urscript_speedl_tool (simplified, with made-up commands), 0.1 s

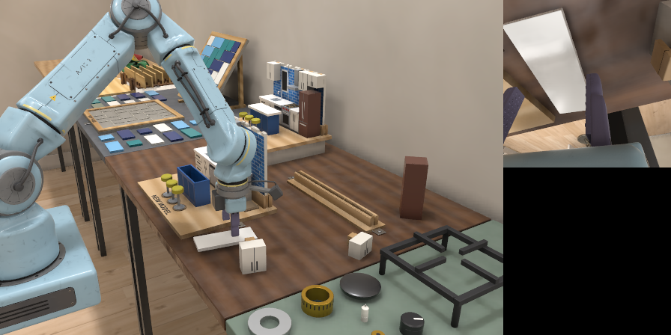R -49 517 906, -1 100 0, 30 0 -95, 67. Base. Camera 568, -1 38 92, 100 2 0

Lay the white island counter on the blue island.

speedl(in_tool([-0.039, -0.017, 0.081, 0.00, 0.00, 0.00]), a=5)
rq_move(18)
set_base([0.000, 0.000, 0.00])
